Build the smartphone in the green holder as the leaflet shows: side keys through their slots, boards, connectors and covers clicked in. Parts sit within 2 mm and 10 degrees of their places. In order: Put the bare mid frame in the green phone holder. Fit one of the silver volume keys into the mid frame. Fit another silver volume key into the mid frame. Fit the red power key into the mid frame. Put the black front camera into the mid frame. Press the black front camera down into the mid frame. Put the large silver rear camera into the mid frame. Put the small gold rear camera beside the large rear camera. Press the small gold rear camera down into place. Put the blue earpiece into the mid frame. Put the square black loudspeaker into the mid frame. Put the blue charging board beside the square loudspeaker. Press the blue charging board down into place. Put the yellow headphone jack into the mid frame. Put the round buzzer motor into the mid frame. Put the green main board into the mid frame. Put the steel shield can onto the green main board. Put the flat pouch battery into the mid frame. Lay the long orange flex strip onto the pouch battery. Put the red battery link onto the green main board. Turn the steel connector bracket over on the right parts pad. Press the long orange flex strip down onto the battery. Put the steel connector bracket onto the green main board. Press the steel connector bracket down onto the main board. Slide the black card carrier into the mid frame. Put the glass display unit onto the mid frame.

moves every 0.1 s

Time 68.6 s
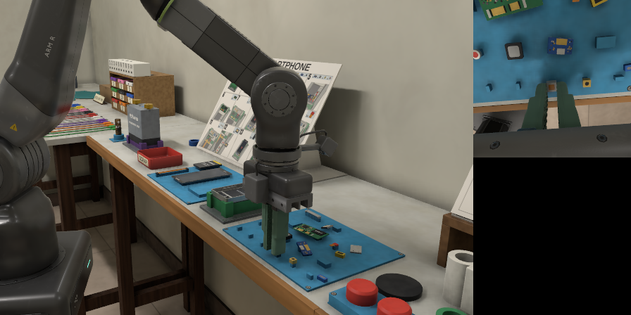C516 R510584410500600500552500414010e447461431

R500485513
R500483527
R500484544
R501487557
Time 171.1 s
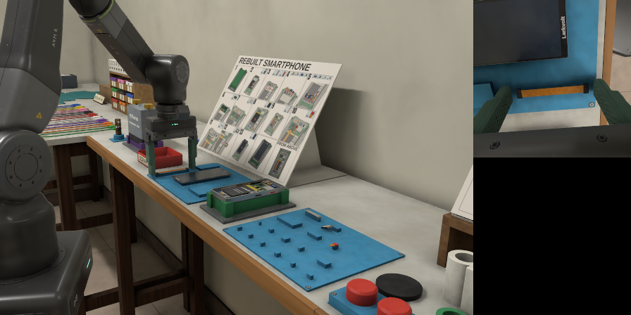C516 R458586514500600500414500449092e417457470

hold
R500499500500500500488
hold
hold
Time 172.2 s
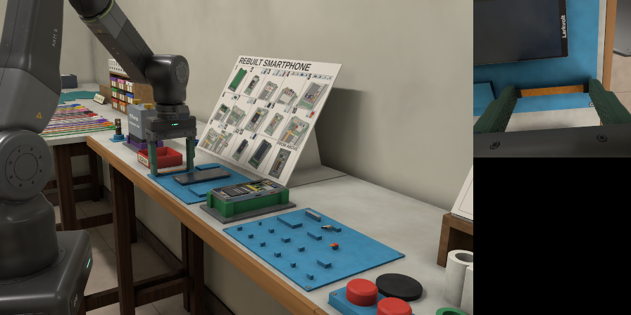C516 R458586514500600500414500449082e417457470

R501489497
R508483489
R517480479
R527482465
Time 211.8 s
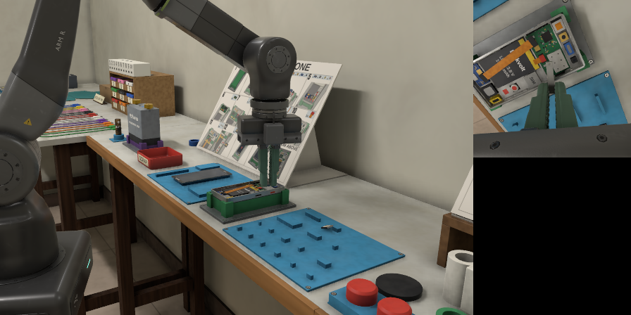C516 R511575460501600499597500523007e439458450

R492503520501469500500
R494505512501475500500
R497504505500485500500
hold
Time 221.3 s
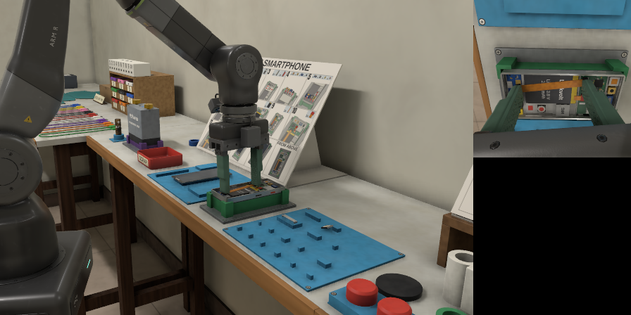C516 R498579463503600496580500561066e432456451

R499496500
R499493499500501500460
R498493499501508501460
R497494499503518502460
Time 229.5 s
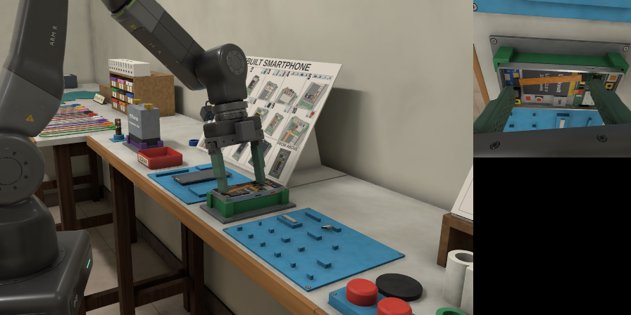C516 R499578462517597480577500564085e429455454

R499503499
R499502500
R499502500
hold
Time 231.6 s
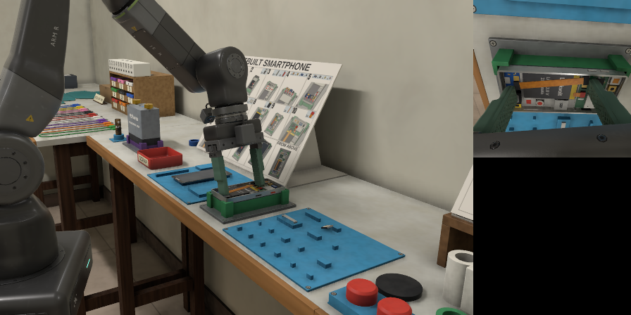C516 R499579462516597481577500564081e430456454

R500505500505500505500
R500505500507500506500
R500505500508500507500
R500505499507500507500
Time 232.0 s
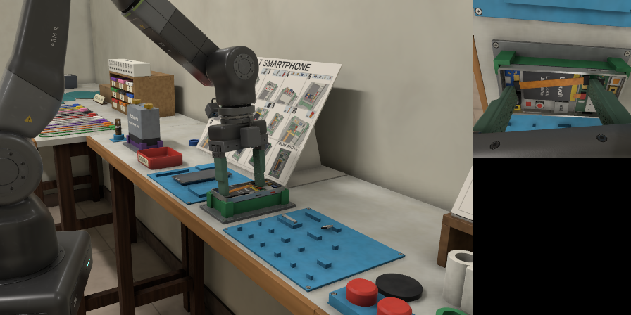C516 R499580463507599491577501564081e432456453

R500505499507500506500
R500504499505500504500
R500504500503500502500
R498506499502500501497
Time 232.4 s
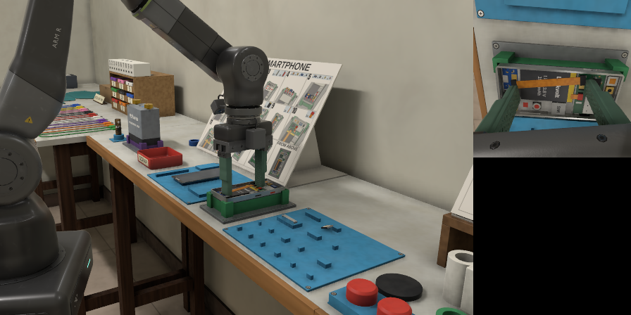C516 R500580463501600496577502564074e434457452

hold
hold
hold
R500500499500500500500
hold
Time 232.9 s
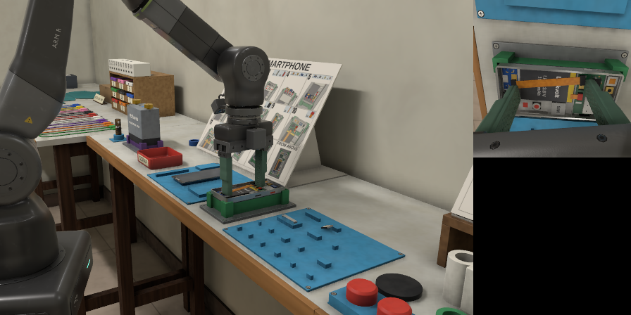C516 R500580463501600496577502564074e434457452

R499500499
hold
R498500499
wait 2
R498499499
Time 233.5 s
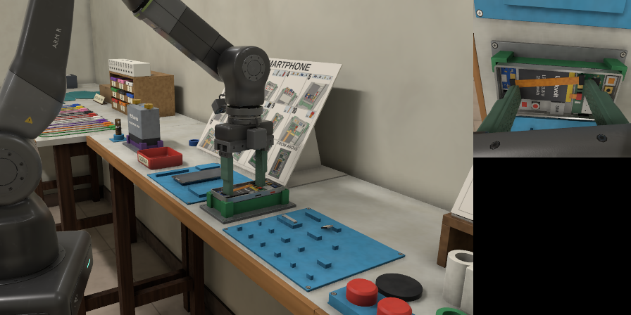C516 R500579463501600496577502564072e434457452

R499498499502500500500
R499496499504500501500
R499495499
R500493497
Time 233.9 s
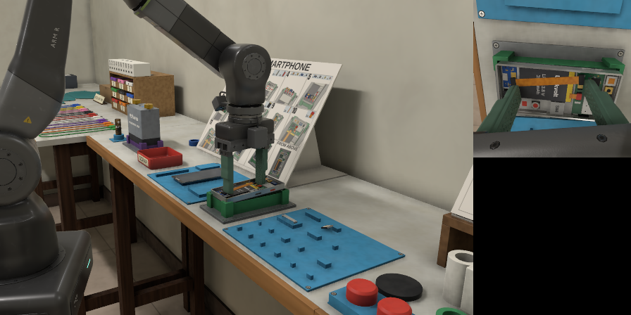C516 R500578463500600500577500564072e434456450

R507490490500502500500
R516489481500504500460
R526494469500505500460
R533499463500506500460
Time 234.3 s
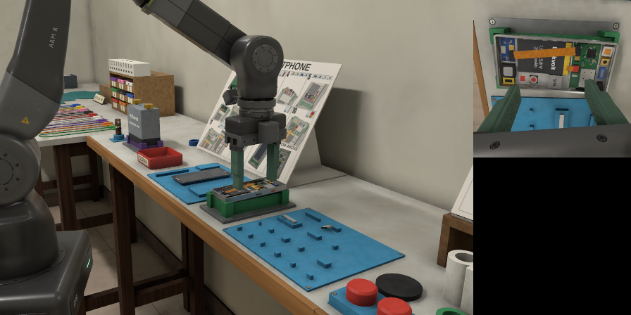C516 R507575455500600500580500560070e436457448

R532506464500506500460
R526510470500506499466
R517513480500506499500
R509512489499504500500
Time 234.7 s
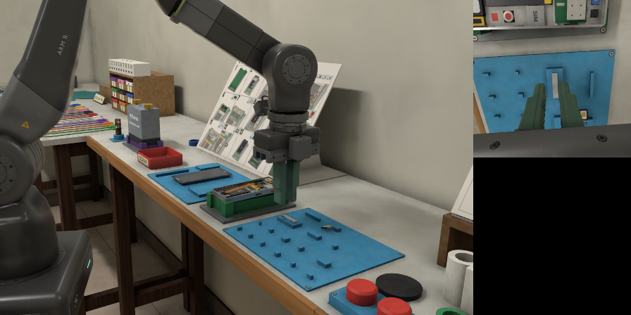C516 R518579442500600501585499553014e447461444

R503507496499502500500
R500502499
hold
hold
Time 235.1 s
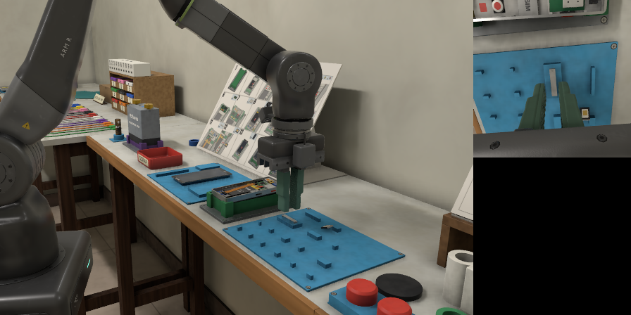C516 R519581441500600500586500551014e449462444

R500506501
R500513501
R500512501
R499506500
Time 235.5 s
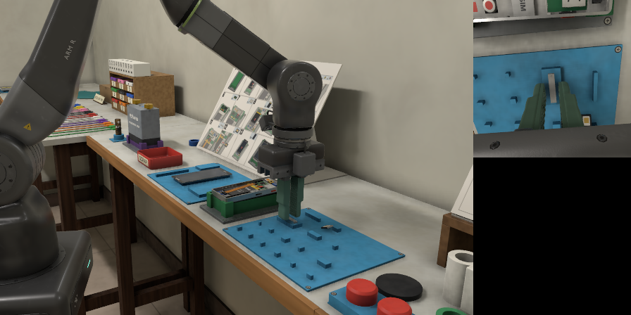C516 R520585441500600500586500551014e451464445

R499502500
hold
hold
R499500500500500500492
hold
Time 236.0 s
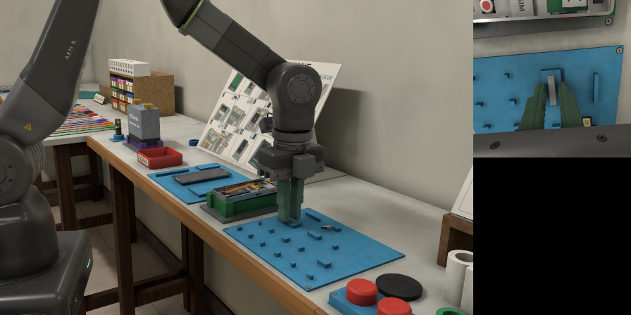C516 R520586441500600500586500551014e452464445

hold
hold
hold
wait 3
R499494500
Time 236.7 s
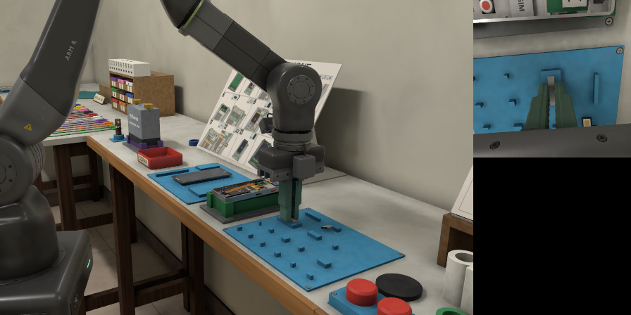C516 R520586441500600500586500551006e452464445

R498489501
R495482508
R491478517
R484480532
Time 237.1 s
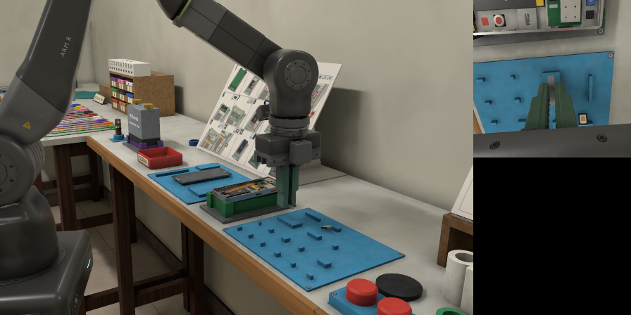C516 R518579445500600500586500551006e446461445

R478485543
R477492545
R480499538
R486504527
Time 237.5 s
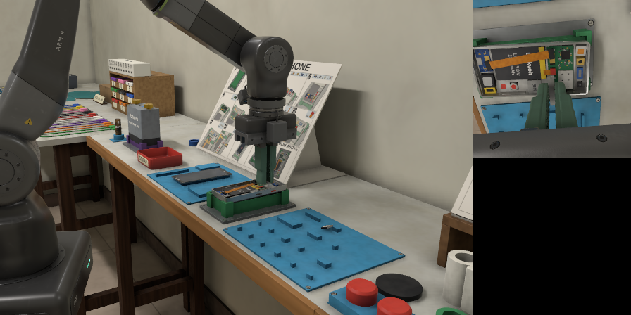C516 R509575463500600500586500551006e438458451

R490506517
R495505508
hold
hold
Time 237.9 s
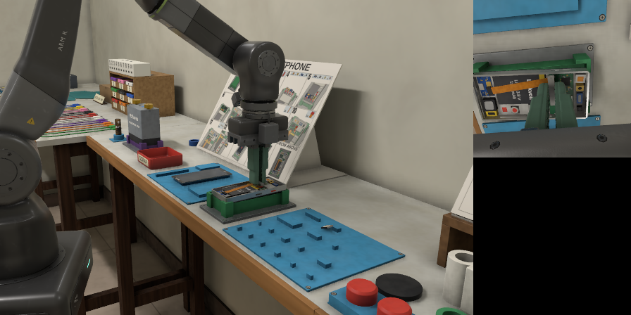C516 R507577468500600500586500551006e438458453

hold
R499497499
R500494498
R504493490
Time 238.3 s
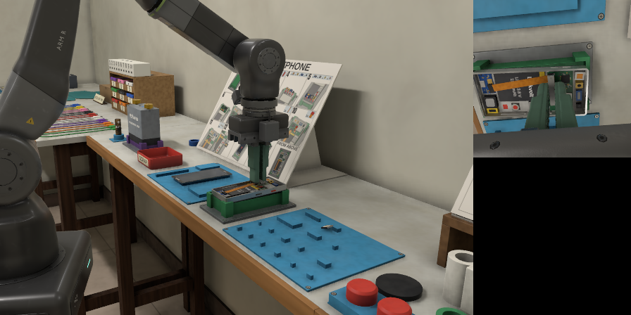C516 R507576467500600500586500551006e437458453

R510494479
R517499464
R522504455
R522511455
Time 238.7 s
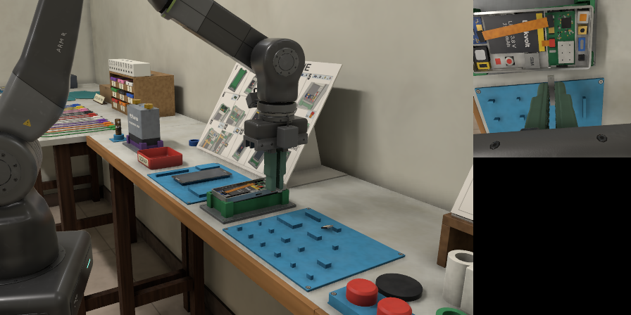C516 R514576454500600500586500551006e442459448

R518516461
R512519474500500499500
R506518487
R501512495
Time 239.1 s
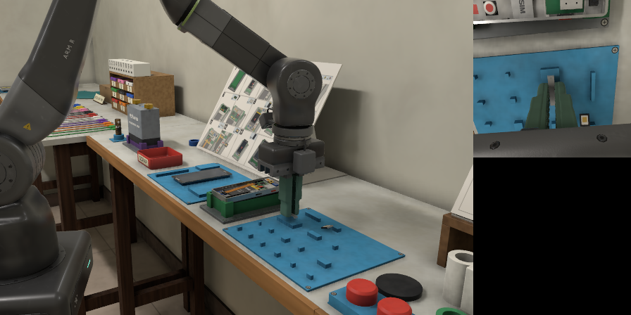C516 R520584442500600501586500551006e451463445

R499506499
R499502500
R499501500
hold
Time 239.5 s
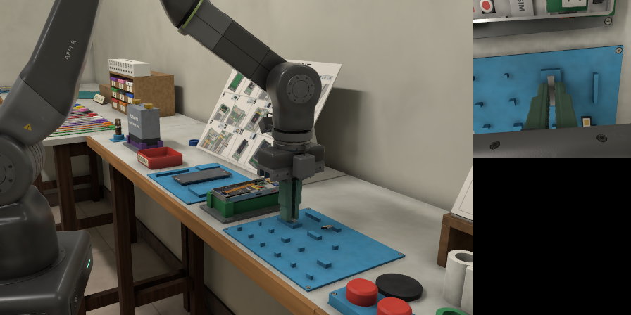C516 R520586441500600500586499551006e452464445

R499500500500500500506
hold
hold
hold
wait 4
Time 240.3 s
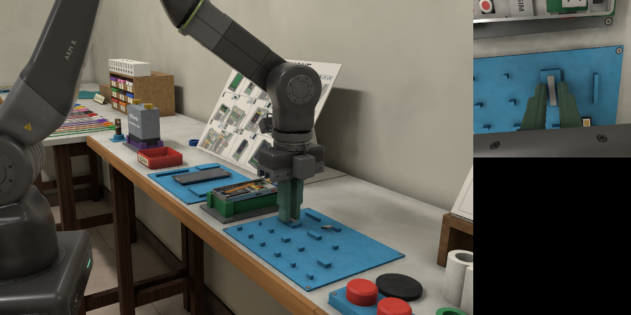C516 R520586441500600500586499551012e452464445

R499495500
R499490500500502500500
R498486501500510500500
R496483504501521500540
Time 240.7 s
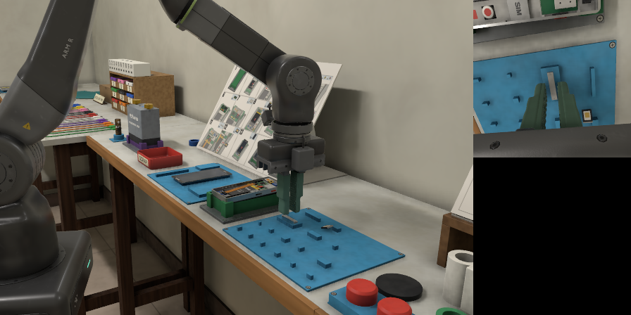C516 R519581442500600500591500542012e450463444

R491482510501530500540
R485482517501535500540
R480485523501539501540
R478489526501542500540
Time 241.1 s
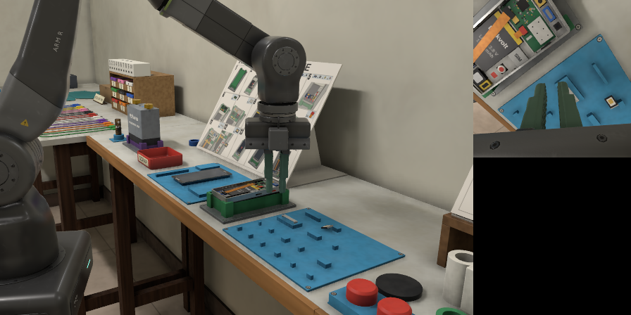C516 R513575450501600502599500489012e441459446

R478494525501544500540
R480497523501544500540
R483500519501541500540
R486501516501538500521
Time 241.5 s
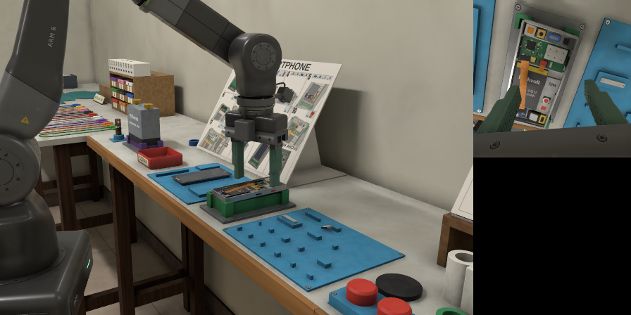C516 R505574460503600502574499432073e434456448

R490502512501533500500
R493503508501526499500
R496502504501515499500
hold
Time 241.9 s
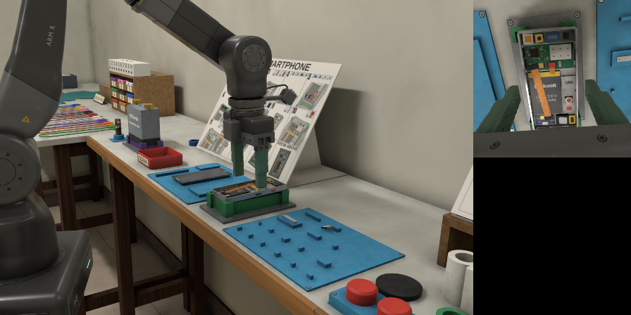C516 R502575463504600502549500413073e431455449

hold
R499500499500500500500
hold
hold
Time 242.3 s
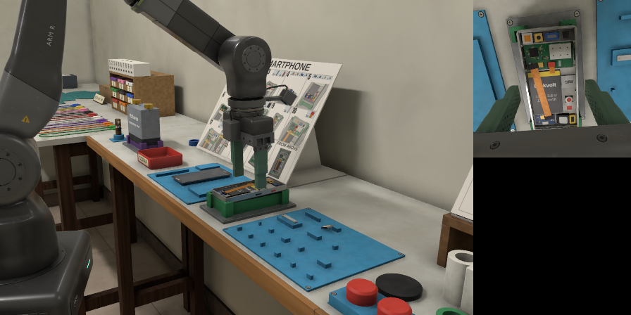C516 R502575462504600502549500413073e431455449

R500504500
R500509500500500501500
R500510500
R500507500
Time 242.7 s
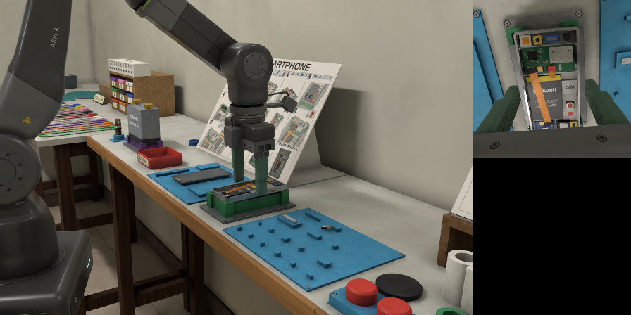C516 R503578463503600502549500413073e434456450

R499504500
R499503500
hold
hold
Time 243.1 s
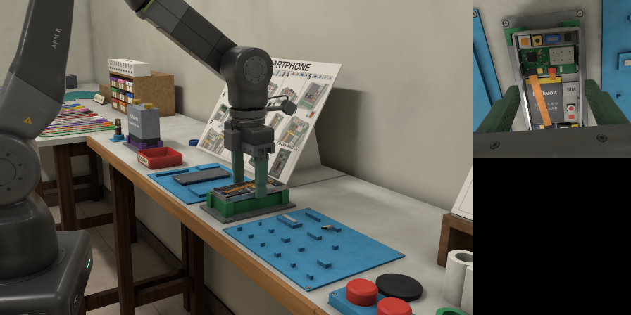C516 R502580463503600502549500413073e435457450

R499500499500500500487
hold
hold
hold
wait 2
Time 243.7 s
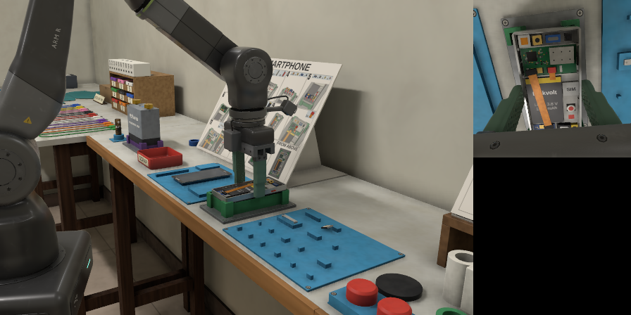C516 R502580463503600502549500413063e435457450

R499498500500500499497
hold
hold
R499499500500499500500
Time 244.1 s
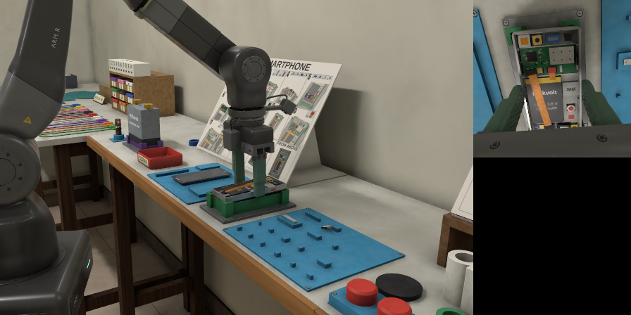C516 R502579463504600502549500413063e434457450

R498499501500498500500
R498499501500498500500
R498500500
hold
